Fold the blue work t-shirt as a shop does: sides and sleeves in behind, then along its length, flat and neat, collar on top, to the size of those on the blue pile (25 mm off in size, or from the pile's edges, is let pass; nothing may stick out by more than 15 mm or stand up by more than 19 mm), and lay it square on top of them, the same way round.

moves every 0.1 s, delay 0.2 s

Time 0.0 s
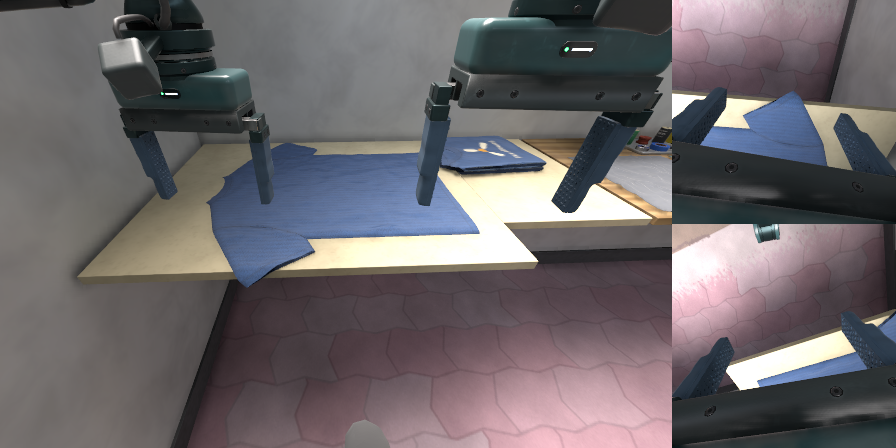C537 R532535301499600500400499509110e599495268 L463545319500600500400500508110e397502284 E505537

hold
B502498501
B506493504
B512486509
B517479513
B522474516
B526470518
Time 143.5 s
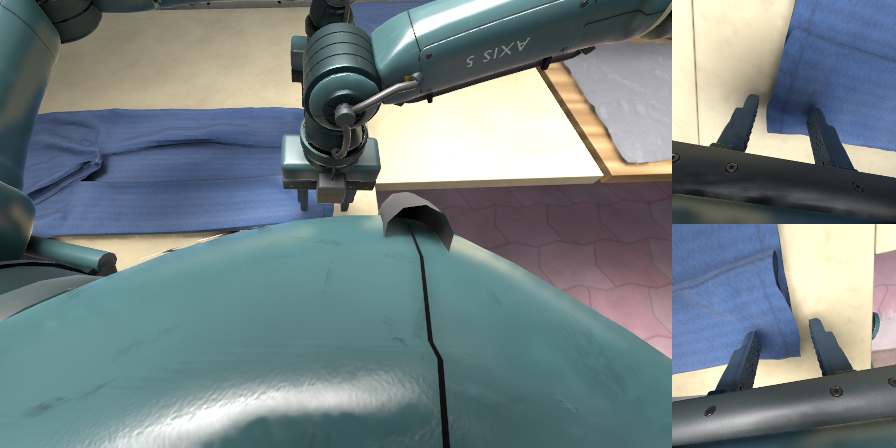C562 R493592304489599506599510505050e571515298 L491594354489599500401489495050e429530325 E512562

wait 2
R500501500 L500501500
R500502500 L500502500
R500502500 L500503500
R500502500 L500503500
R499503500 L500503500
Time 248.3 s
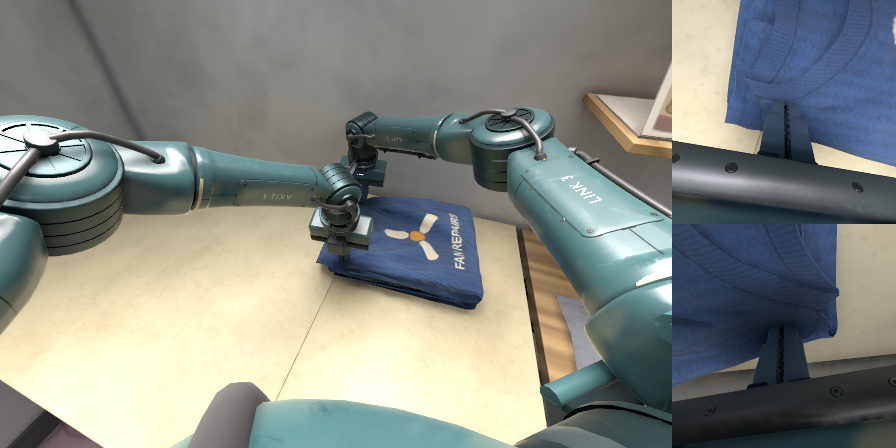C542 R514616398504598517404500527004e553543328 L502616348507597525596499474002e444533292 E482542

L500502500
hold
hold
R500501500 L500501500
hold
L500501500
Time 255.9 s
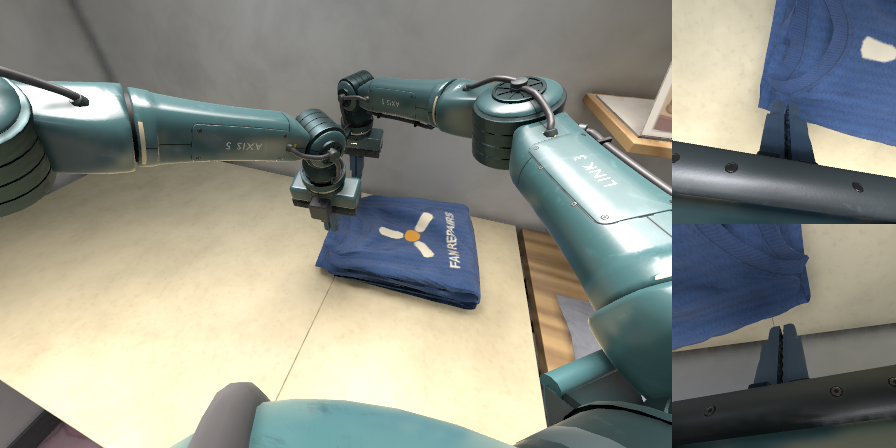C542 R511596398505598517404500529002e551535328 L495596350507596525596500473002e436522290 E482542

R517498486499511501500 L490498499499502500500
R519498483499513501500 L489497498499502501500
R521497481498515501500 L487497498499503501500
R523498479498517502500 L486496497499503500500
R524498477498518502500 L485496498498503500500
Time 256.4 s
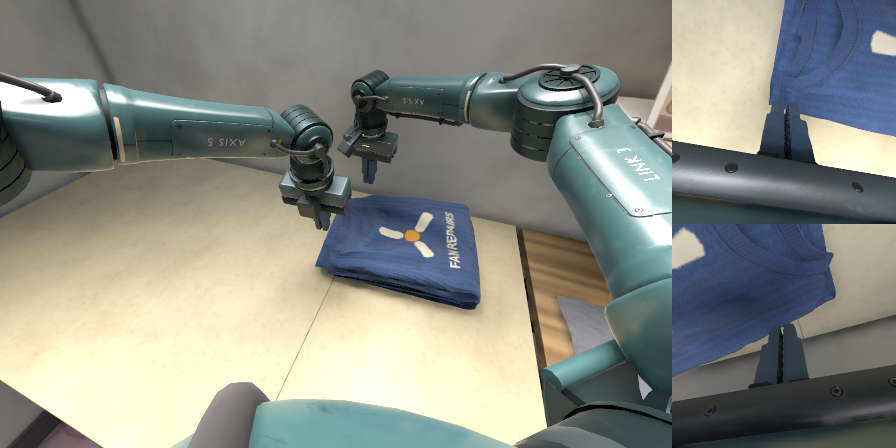C542 R518595392506599514411499546002e563531327 L490595349507597524595500470002e432521289 E482542

R524499476498519502500 L485496498498503501500
R524499476498519501500e527493489 L485497498498503501500
R524500475497519501500e527493487 L483496497499503501500
R523499475497519502500 L483496497499503500500
R523500475498519502500 L484496498499503500500
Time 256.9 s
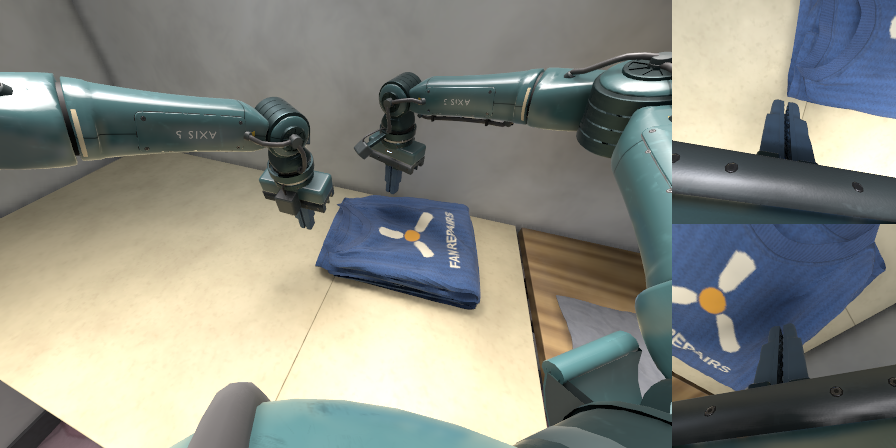C542 R531595380507599508432499573002e579528322 L482593348507598521594500465002e425520287 E482542

R522500476499519502500 L485497498498503501500
R522501476499519501500 L484496497498503501500
R522501475499519501500 L484496497498503501500
R521502475499518502500 L484496498499503500500
R520503475500518502500 L484496498499504500500
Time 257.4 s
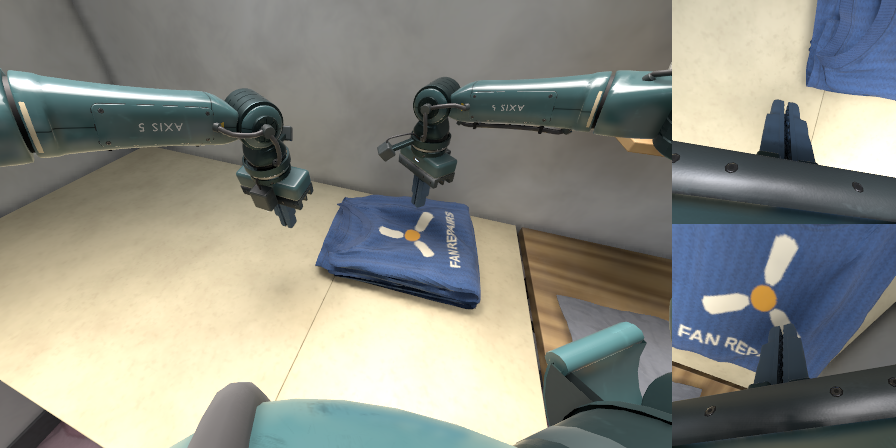C542 R543594367505600503461499592002e594527314 L474591347507598518591500459002e418519285 E482542

R520504475500519502500 L484496498499504501500
R519504475500519502500 L485496498498503501500
R518504476499518501500 L485496498498502501500
R516504478499516501500 L486497498499502501500e493496495
R514504480499514501500e516508481 L488497498499503500500
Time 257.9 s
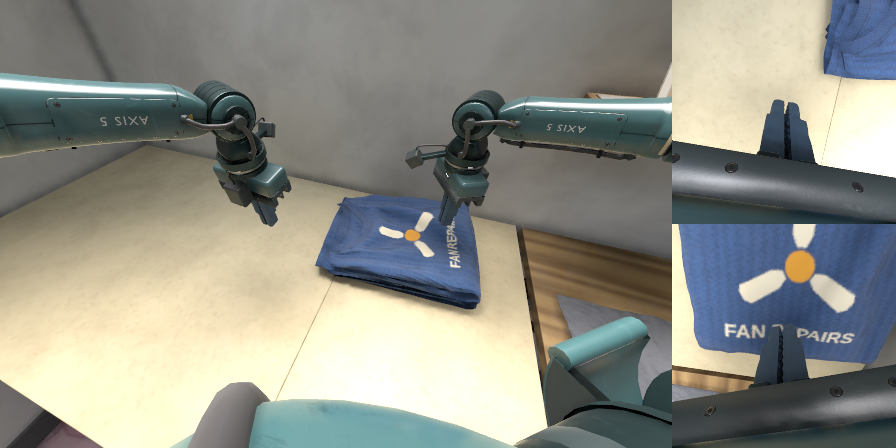C542 R555596354502600501495499600002e609531302 L465588345508599515589500454002e412519283 E482542

R512504483500512501500e513507483 L490497498
R510503486500510501500e511505484 L491498499499502500500
R508503488500508501500 L493499499
R506502491500506500500 L495499499
R504501494499504500500 L497499499500501501500
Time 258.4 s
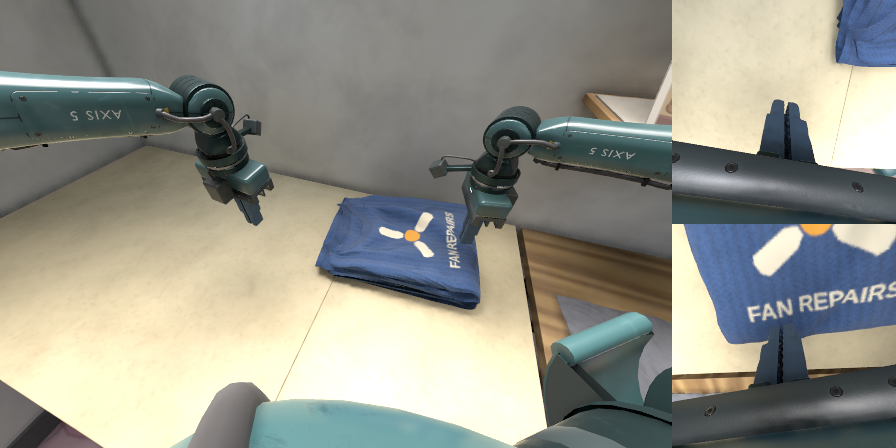C542 R562598344501600500520500598002e617535292 L459587344508599512587500450002e408518280 E482542

R503500497499503500500 L497500500
hold
hold
R500500500 L500500500
hold
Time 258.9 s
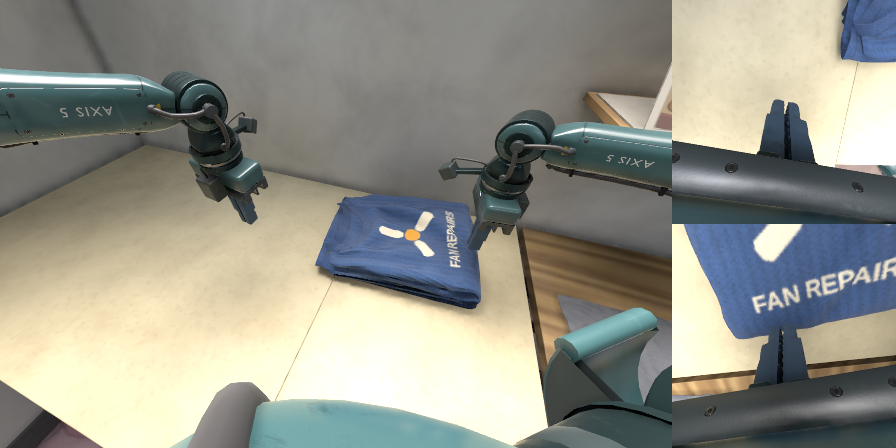C542 R564598341500600499527500596002e619537289 L457586344507599512586500449002e408518280 E482542

hold
R500501500
R500503500
R500505499
R500507499501500500500
R500510499
R500512498
R501513499
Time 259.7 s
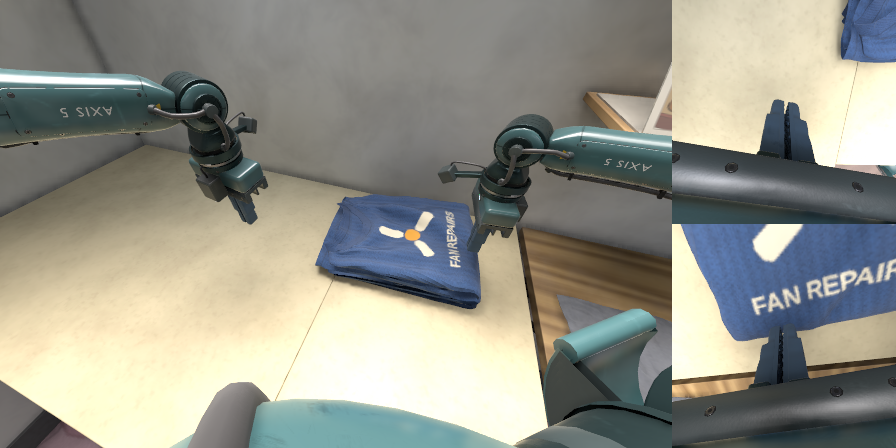C542 R564600340500600500527500596002e619537289 L457586344507599512586500449002e408518280 E482542

R501514499
R500514499
R500514499
R500514500
R500514500
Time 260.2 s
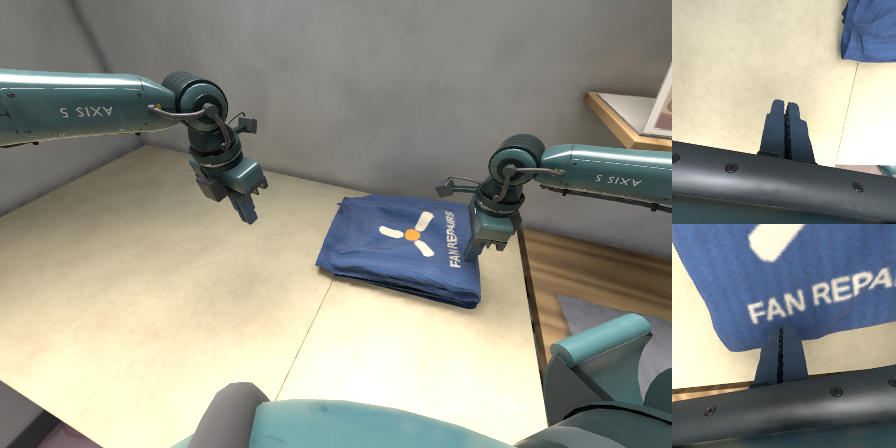C542 R565607340500600500527500596002e619538289 L457586344507599512586500449002e408518280 E482542

R501513500
R501513500
R501511500e501506501
R500509500
R500506500
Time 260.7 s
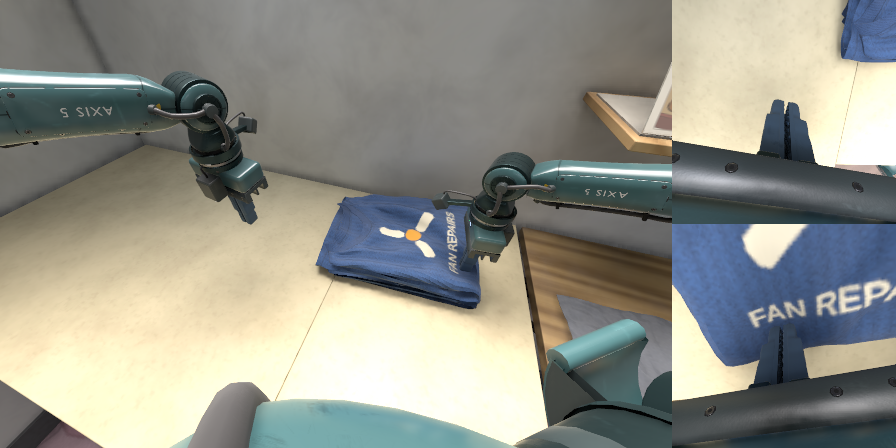C542 R565615340500600500527500596002e618539290 L457586344507599512586500449002e408518280 E482542

R500503500
hold
hold
R500501500
hold
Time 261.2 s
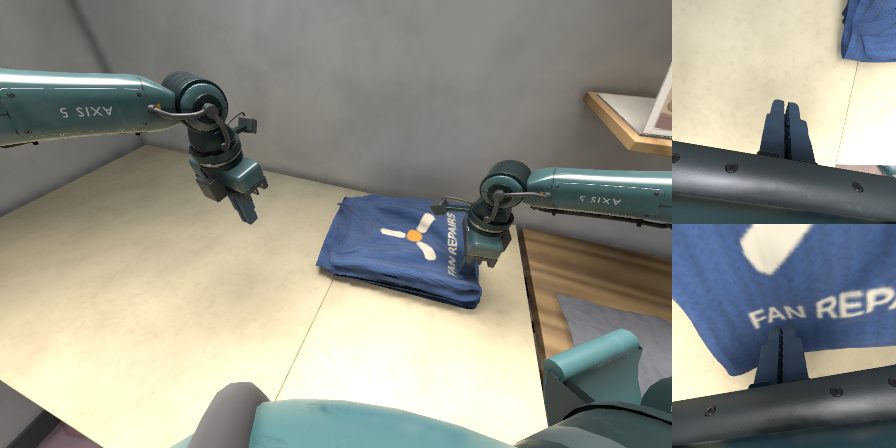C542 R565617340500600500527499596002e618541291 L457586344507599512586500449002e408518280 E482542

hold
R500501499500500501512
R500501499500500501526
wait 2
R500501500
R500501500500500500514
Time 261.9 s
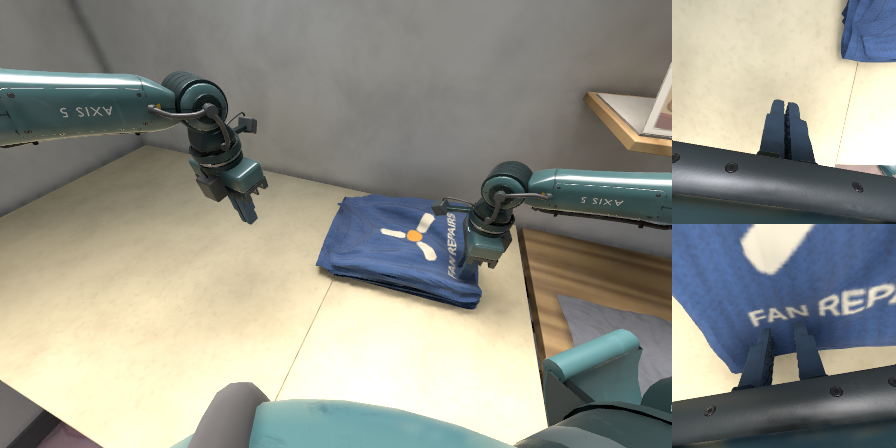C542 R565617340499600500527500596026e618541290 L457586344507599512586500449002e408518280 E482542

hold
hold
hold
R500501500500500500515
hold
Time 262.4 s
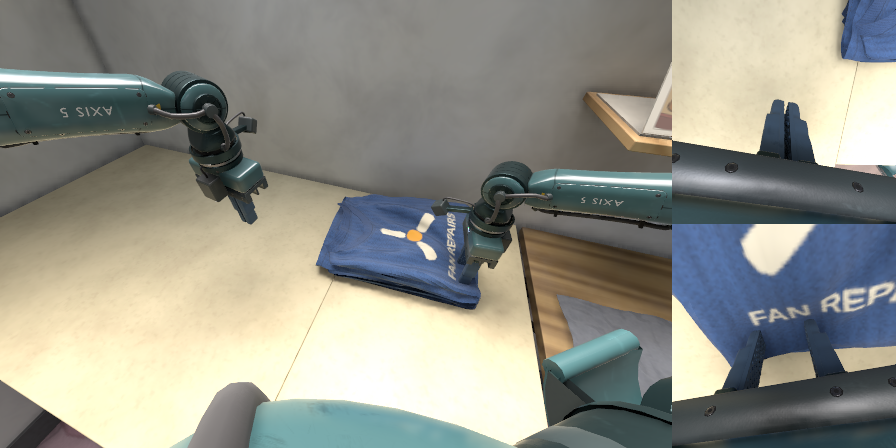C542 R565618340499600500527500596042e618541290 L457586344507599512586500449002e408518280 E482542

hold
hold
R500500500500500500514
hold
hold
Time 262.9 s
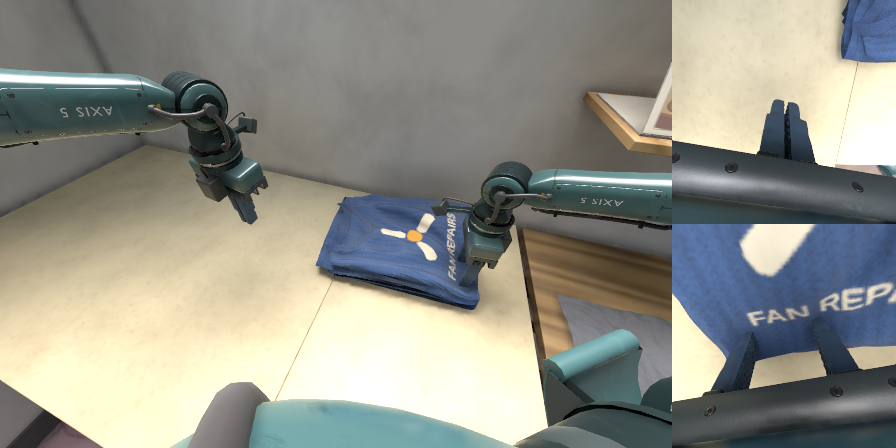C542 R565618340499600500527500596056e618541290 L457586344507599512586500449002e408518280 E482542

hold
R500501500500500500514
hold
hold
hold
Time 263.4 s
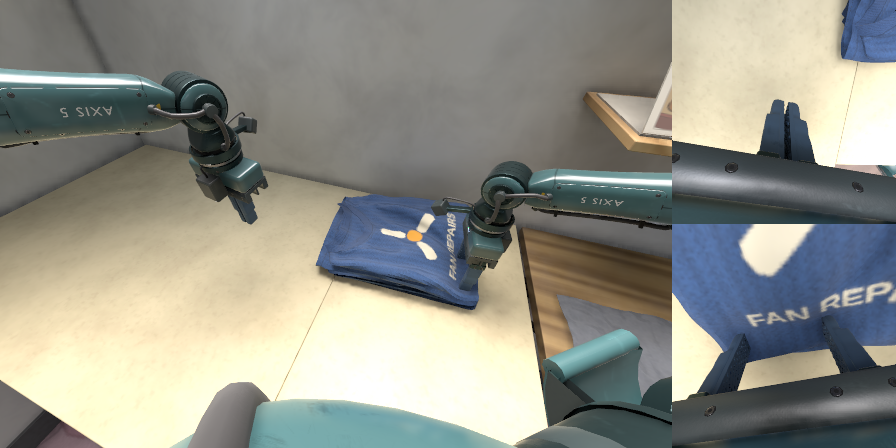C542 R565618340499600500527500596079e618541290 L457586344507599512586500449002e408518280 E482542

R500500500500500500514
hold
hold
hold
R500501501500500500509
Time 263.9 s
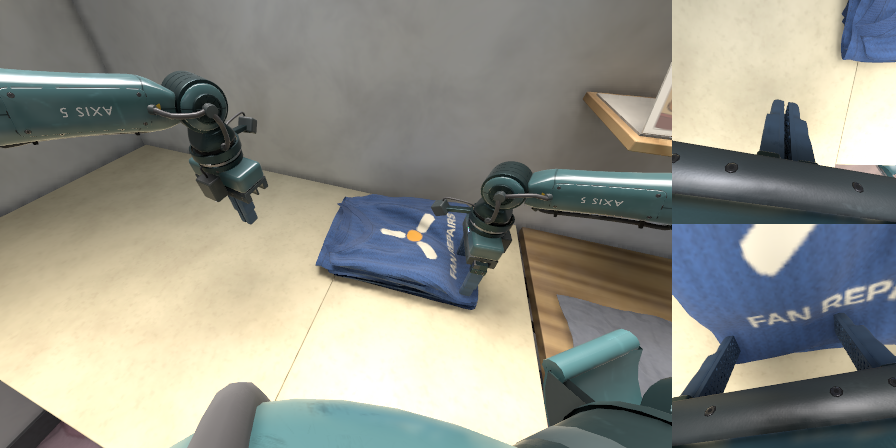C542 R565618339499600500527500596098e618541290 L457586344507599512586500449002e408518280 E482542

hold
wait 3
R500500500
hold
R500497500
R500494500
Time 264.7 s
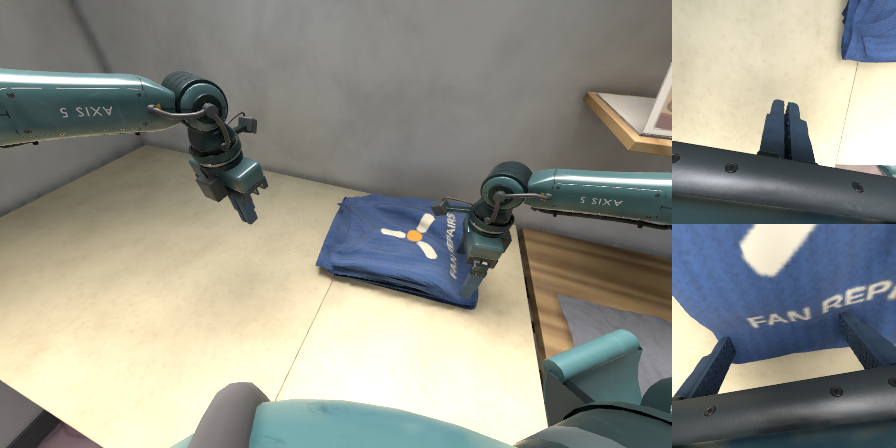C542 R565618340499600500527500596106e618541290 L457586344507599512586500449002e408518280 E482542

R500490500
R500485500
R500481500
R500478500
R500477500
